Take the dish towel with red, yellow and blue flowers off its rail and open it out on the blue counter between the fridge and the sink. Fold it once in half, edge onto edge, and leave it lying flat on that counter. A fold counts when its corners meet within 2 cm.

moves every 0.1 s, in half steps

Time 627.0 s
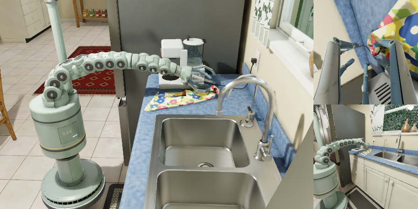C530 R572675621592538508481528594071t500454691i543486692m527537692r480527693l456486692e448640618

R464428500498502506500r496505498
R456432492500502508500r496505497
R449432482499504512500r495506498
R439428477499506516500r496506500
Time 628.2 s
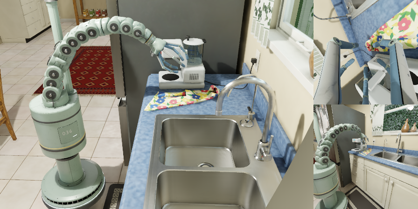C530 R529643606576565499482523596080t500454691i543486692m527537692r473538691l456486692e416594610

R410482460501504528500
R410484458501506530500
R408488458501506528500
R427492469501504522500
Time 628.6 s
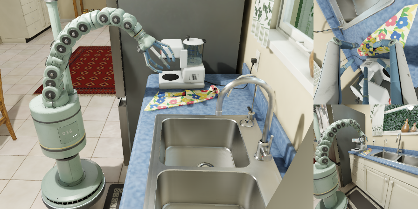C530 R507641597562578496481519596080t500454691i543486692m527537692r473538691l456486692e407586606

R463496482
R492500496500500506500
hold
hold
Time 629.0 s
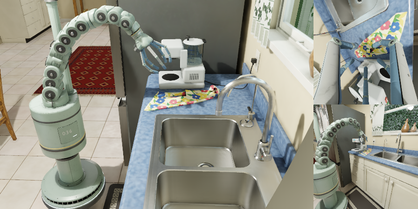C530 R504640595559580496481518596080t500454691i543486692m527537692r473538691l456486692e406585605

hold
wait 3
R500502500
hold
hold
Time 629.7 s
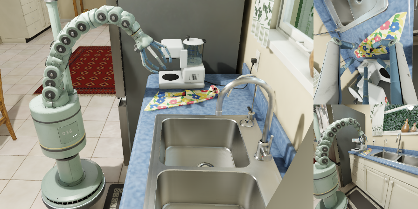C530 R504641595559581496481518596080t500454691i543486692m527537692r473538691l456486692e406585605

hold
R520528503508506500500t500506500i494502500m496495500r503496501l506502500
R540554508516510501500t500511500i489504500m493491500r506491501l511504500
R552570508520514501500t500511500m494491500r507491500l510503500
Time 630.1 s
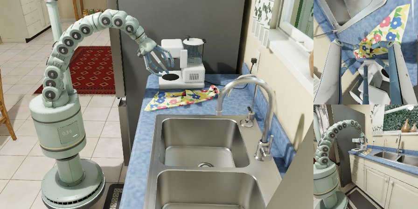C530 R509648597558581499485511598063t500463692i535488692m522530692r477531692l464488692e411589605

R548564508522514499500t500505500r503496500
R548564506522514497500t500503499i495502499m497496499r503496499l505502499
R550566506520514497500t500501500i499500500m500499500r501498500l501500500e542552492
R548562508520514499500e542554496
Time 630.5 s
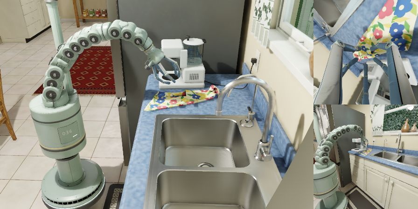C530 R519662599559581506496496600054t500467691i531490691m519526691r480527691l469490691e420599603

R548564510520512499500e544558498
R548566506520512499500
R544562508518512497500
R530540503512510499500
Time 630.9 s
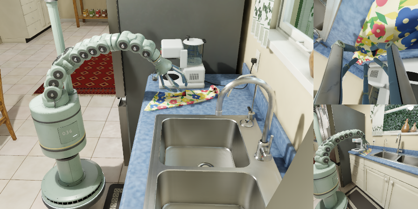C530 R529675600560579512504482598054t500467691i532490692m519527692r480527691l468490692e430611602

R510514500504504498500
hold
hold
hold
R500500500
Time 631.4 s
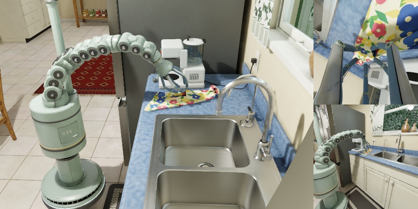C530 R530675600560579512505481598054t500467691i532490692m519527692r480527691l468490692e431613602

hold
R500498500
hold
hold
hold
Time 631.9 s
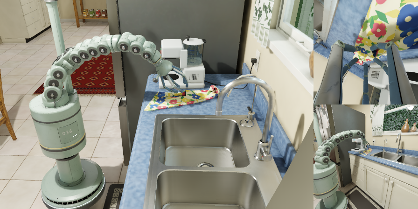C530 R530675600560579512505481598054t500467691i532490692m519527692r480527691l468490692e431613602

R520514499510512502500
R538526500518524505500
R542534500522528505500
R530530501520526503500
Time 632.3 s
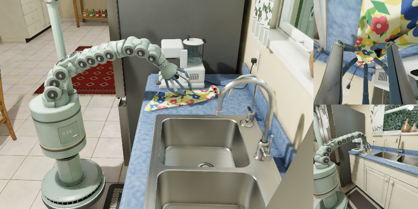C530 R536680600560579512521470593054t500467691i532490692m519527692r480527691l468490692e438622604

R520534501514518501500
R514534503506508500500
R508528500502502500500
R512520501
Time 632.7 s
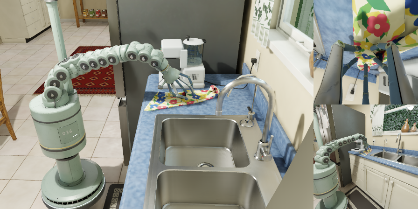C530 R539686601560579512527466590054t500467691i532490692m519527692r480527691l468490692e441628605

R514510501
R518504503
R524498503500502500500
R524498505
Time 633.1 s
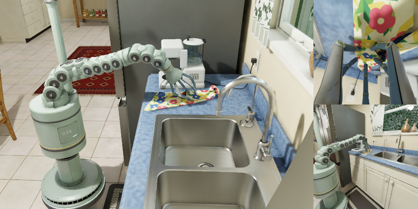C530 R543687601560579512527466590054t500467691i532490692m519527692r480527691l468490692e446635604

R516504505
R506500502
hold
hold
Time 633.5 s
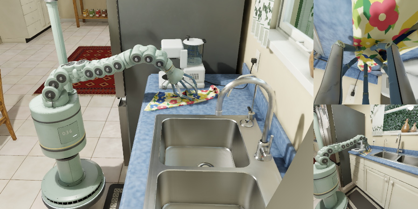C530 R544687602560579512527466590054t500467691i532490692m519527692r480527691l468490692e448637603

hold
hold
R500500502t500503500i497501500m498497500r502498500l503501500
R500502502t500508500i491503500m495493500r505493500l509503500
R500504502t500512500i488504500m493490500r507490500l512504500
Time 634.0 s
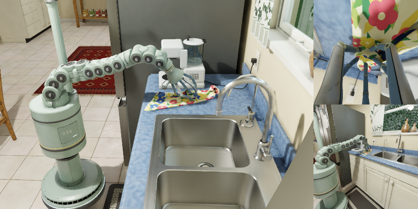C530 R544688602560579512527466590042t500473691i526492692m516522692r484522692l474492692e448637603

R500504500t500512500i488504500m493490500r507490500l512504500e502510502
R500504502t500507500i498501500m496495500r504494500l502501500e504510502
R500504502t500508497i487504496m492490496r507490496l513504496
Rt500502500i497501500m498498500r501498500l503501500
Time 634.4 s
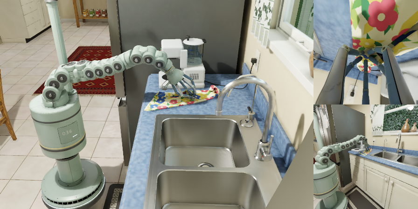C530 R544688602560579512527466590015t500486690i513496690m507510690r492511689l487496690e448639604

R500504500t500503499i495502498m497496498r503496498l505502498
R500504500t500514495i483506492m489484492r511484492l517506492
R500504500t500500501i499500500m499499500r500499500l501500500
R500504500t500506497i489504496m493491496r506492496l511504496
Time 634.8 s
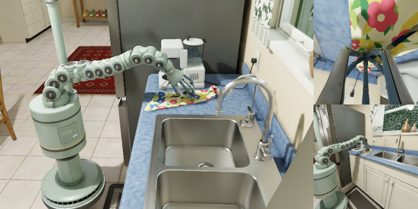C530 R544689602560579512527466590007t500489690i509497689m505507689r494508689l491497689e448639604

R500504500t500495502i506498503m504505503r497505503l494498503
R500504502t500496502l494498503
hold
hold
hold
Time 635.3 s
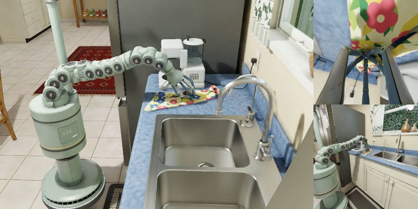C530 R544690602560579512527466590015t500486691i513496691m508511691r492511691l487496691e448640605

R492488506
R484474509
R477466513
R478470509
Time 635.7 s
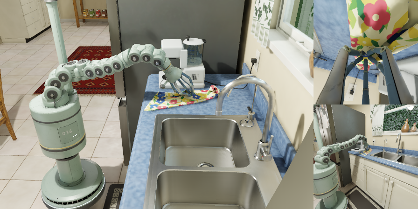C530 R542685604560579512527466590015t500486691i514496691m508511691r492511691l487496691e446639607

R488480507
R496494502
hold
hold
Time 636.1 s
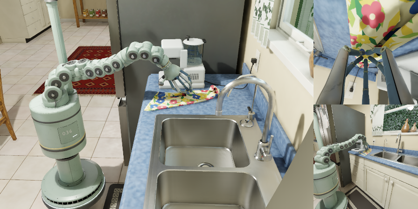C530 R540683605560579512527466590015t500486691i514496691m508511691r492511691l487496691e445638608

Rt500490500i509497500m505507500r495507500l492497500
Ri508497500m506508501l493498499
Rt500489500i509497500m507510502r495507500l492497499
Rt500488500i510497500m508511502r494508500l490497500
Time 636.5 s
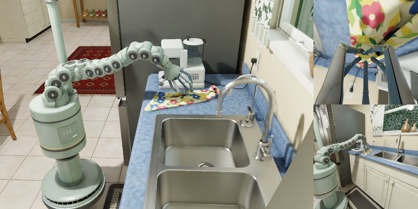C530 R540683605560579512527466590035t500475691i522493691m514519692r487518691l479493691e446638608

Rt500488500m507510501r494509500l489496501
Rm507510500r493509500l489496501
Rm507510500
Rm507510500
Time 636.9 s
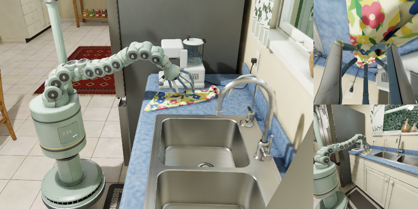C530 R540683605560579512527466590063t500463691i530490691m524533693r479529691l466489692e446638608

Rm507510499
Rm507510499
Rm507510499
Rm506508499
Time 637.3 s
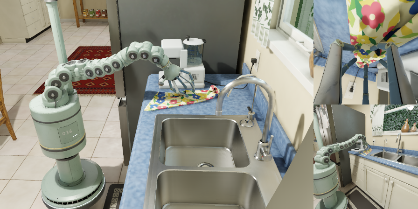C530 R540683605560579512527466590074t500463691i530490691m533546692r478530691l465489692e446638608

hold
R495502512498502500500
R490502536494508502500
R492508546492512502500e503526564
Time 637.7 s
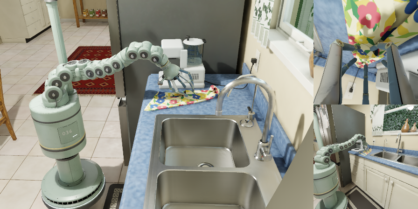C530 R539683608560579509529467590078t500463691i530490691m537550692r478530691l465489692e445641613

R503516528
R512518511498504500500
R518512503
R522506505
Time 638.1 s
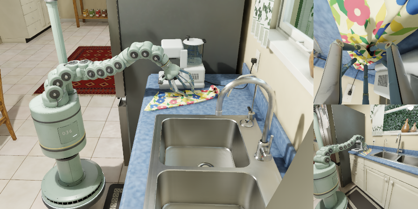C530 R541686612560580505533470589078t500463691i530490691m537550692r478530691l465489692e446643618

R522502501
R524498501
R526500501
R520500497500500500500
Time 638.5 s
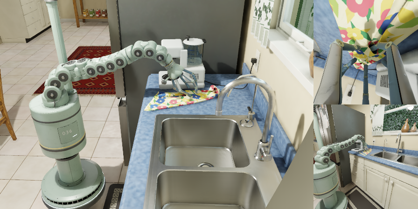C530 R546686612560580504533470589078t500463691i530490691m537550692r478530691l465489692e449637615

hold
hold
hold
R500498498
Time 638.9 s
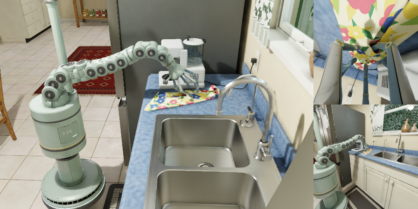C530 R547687611560580504534470589078t500463691i530490691m537550692r478530691l465489692e450637612

hold
R500500498
R500498490e501508486
R499496482e503516478
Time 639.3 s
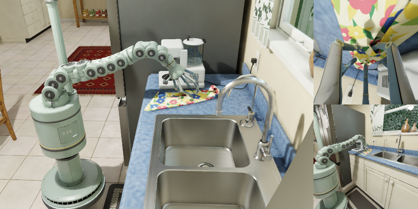C530 R547686611560580504533470589078t500463691i530490691m537550692r478530691l465489692e450638611

R497496478e501514478
R495496480
R493498478
R495498478
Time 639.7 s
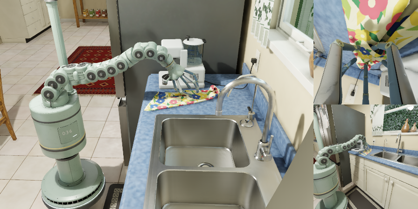C530 R546685606560580505533470589078t500463691i530490691m537550692r478530691l465489692e450640607

R497500486
hold
R500502500
hold
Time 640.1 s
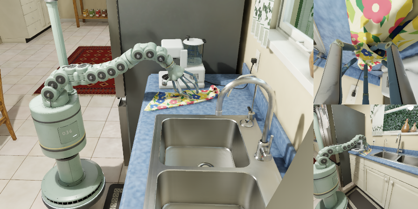C530 R545685604560580505533470589078t500463691i530490691m537550692r478530691l465489692e450641606

hold
hold
hold
Ri492503501r505493501l510503500
Ri490503500r506492501
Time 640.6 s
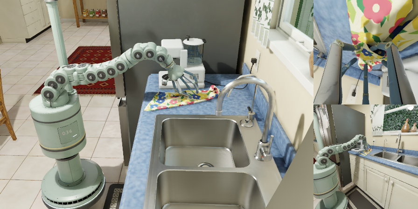C530 R545685604560580505533470589077t500463691i528491692m537550692r480528691l467489692e450640606

Ri489503499r506492500l511503500
Ri488504498r507490499l511504499
Ri489504498r507490498l511504498
Ri489504498r507490498l512504498
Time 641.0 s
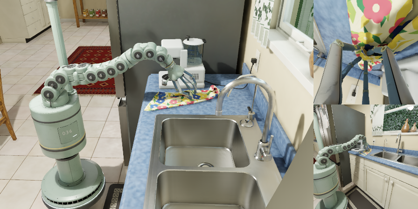C530 R545685604560580505533470589066t500463691i513496690m537550692r489515691l483494691e450640606

Ri489504497r507490498l511504498
Ri489504497r507491498l511504498
Rr507490497l511504497
Rr506491497l510503497
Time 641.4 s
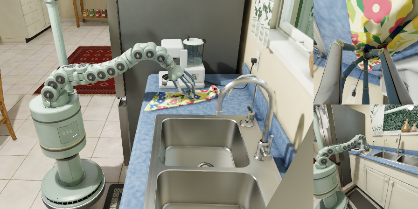C530 R545685604560580505533470589059t500463691i505498689m537550692r496506690l494498690e450640606

Rr506492496
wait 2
R503480488498502492500e502522502
R501460474497504484500e500538502
R502456464495506480500e494540500
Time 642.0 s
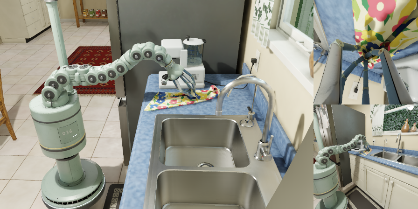C530 R546681602564576503533469589058t500463691i505498689m537550692r496506690l494498690e450645606

R506460458493508480500e490528500
R510466452493508480500e488520499
R513472447493510482500e488508501
R519478441491510482500
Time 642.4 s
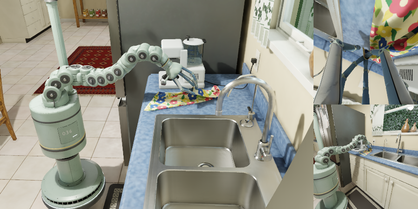C530 R548673591575566496533468589058t500463691i505498689m537550692r496506690l494498690e447648605

R521486439493510484500e488494503
R523490437493510484500e490496502
R521492441493510484500e496512492
R527506439493510486500
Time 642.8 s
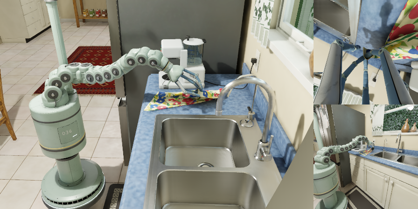C530 R553670577581557487536469588058t500463691i505498689m537550692r496506690l494498690e446648604

R527506447493510486500
R529510447495510486500
R528518451495508488500
R526518455494508490500
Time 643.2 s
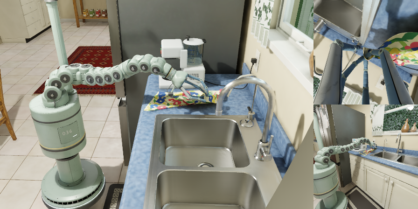C530 R559672566585549480539469587058t500463691i505498689m537550692r496506690l494498690e447652600

R524518455494506492500
R522518463494504492500
R520524465
R519526471496500496500
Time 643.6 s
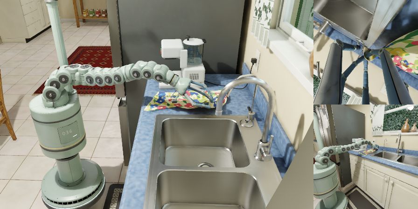C530 R564676558586544475540471587058t500463691i505498689m537550692r496506690l494498690e449653596

R515526471496500496500
R513522481496500498500
hold
hold
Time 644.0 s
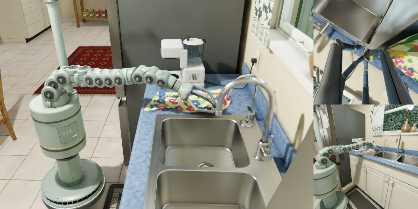C530 R567679553587543474540472587058t500463691i505498689m537550692r496506690l494498690e450654592

hold
hold
hold
R496516498502500504500
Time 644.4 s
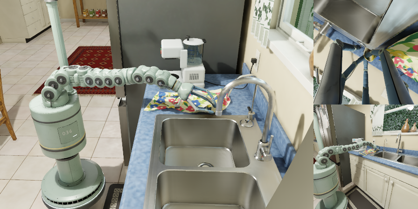C530 R567679553587543474540472588058t500463691i505498689m537550692r496506690l494498690e450654592

R494530496504500510500
R494526496
hold
hold
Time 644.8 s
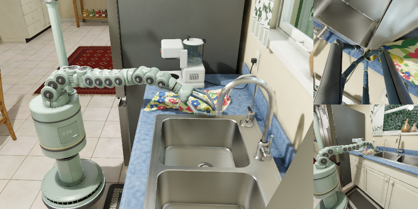C530 R566684553585547475541473587058t500463691i505498689m537550692r496506690l494498690e450655591

R498500496
R500500502
hold
hold
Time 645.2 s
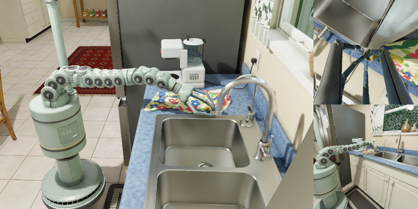C530 R565684553585547475541473587058t500463691i505498689m537550692r496506690l494498690e450654590

hold
hold
Ri505498502m490486499r495507499l493498499
hold
Rm491488500r494508501l492497500
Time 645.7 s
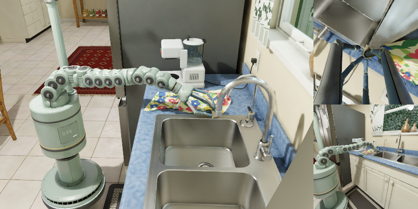C530 R565684553585547475541473587053t500463691i509497691m528538691r492511689l488496689e450654590

Rm493491501r493510502l489496502
Rr493510502l489496502
Rr493510501l489496501
Rr493510501l489496501
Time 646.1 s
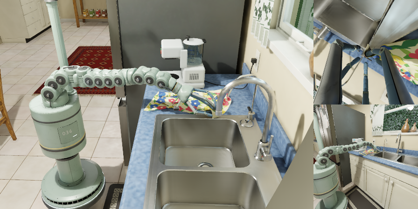C530 R565684553585547475541473587057t500463691i510497691m522530692r483524691l475492691e450654590

Rl489496500
Rr497504500
Rl496499500
Rr499501500
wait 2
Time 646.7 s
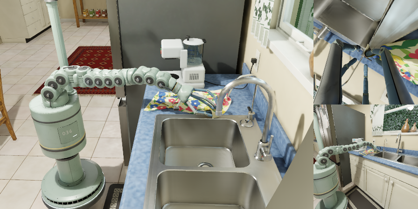C530 R565684553585547475541473587061t500463691i510497691m522530692r479529691l465489691e450654590

R484500489500500502500
R467498478500500506500
R455492478500500508500
R453480484500496510500e470442497
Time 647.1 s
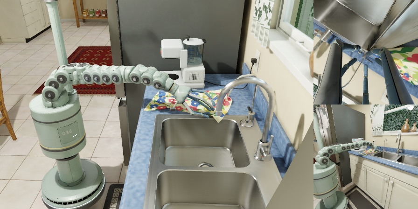C530 R560683549583549475541474587062t500463691i510497691m522530692r479530691l465489691e446648591

R442458501497490516500e466430498
R433428511495486522500e460414500
R429416527493484526500
R430416531491484526500
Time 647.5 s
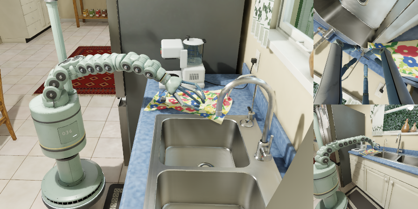C530 R546672552578559481536482592062t500463691i510497691m522530692r478530691l465489691e438631591

R430418537489482524500
R430424541489480522500
R430428547489480522500e463426518
R430428551487480521500e467430524
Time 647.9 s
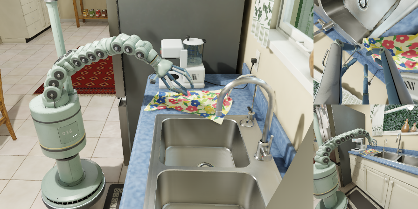C530 R531657562572569487524493597062t500463691i510497691m522530692r478530691l465489691e429613594

R431436555487480521500e471436527
R429440555489480522500
R431446555489478522500
R431448555487476521500
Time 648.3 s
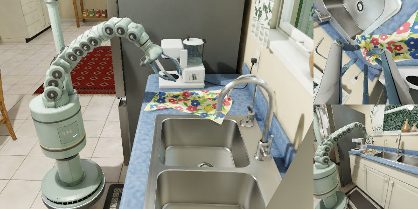C530 R517645574563577491509505599062t500463691i510497691m522530692r478530691l465489691e420599599

R433454553487474521500
R435454555489472520500
R435462557489470520500
R439468555489472518500
